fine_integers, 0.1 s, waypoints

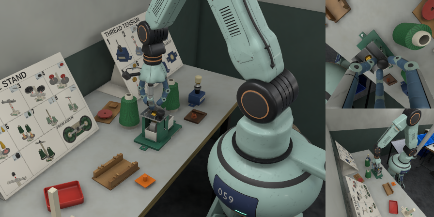R -15 -399 128, 0 3 -100, -83 -56 -2, 28, tips 0 -16 150, 24 16 149, -18 10 146. Base. Camera 806 410 808, -63 -58 -52, -69 72 3
-1523,-39902,12845,-27503,14574,182,2751,0,-1559,15012,2412,1603,14867,-1791,1041,14623,0,0,0

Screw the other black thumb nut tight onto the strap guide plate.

-1231,-40767,12785,-27519,14778,142,3853,0,-2423,14903,2955,1899,14806,-2555,1499,14615,20,30,1
